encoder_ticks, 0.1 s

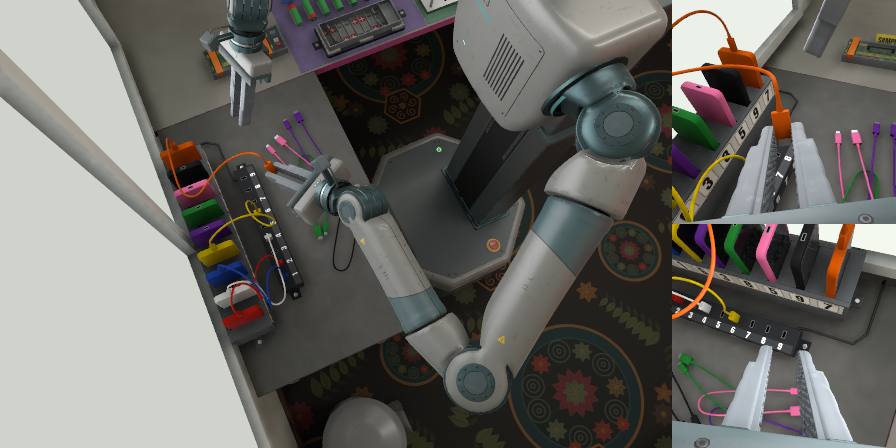R joints 83 57 -92 128 66 -63 67, 563 -199 220, 35 30 -89, 19 -95 -24, 25. L joints 63 37 -85 126 35 -45 39, 546 -48 211, 40 -72 -56, -87 -49 0, 16. Torso joints 798. Base. Camera 609 388 1226, -12 -27 -96, -91 42 0
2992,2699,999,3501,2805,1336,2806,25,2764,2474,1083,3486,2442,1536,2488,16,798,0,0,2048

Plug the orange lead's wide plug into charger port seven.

2951,2766,994,3499,2912,1479,2638,25,2677,2399,1078,3463,2324,1496,2518,0,801,0,0,2048
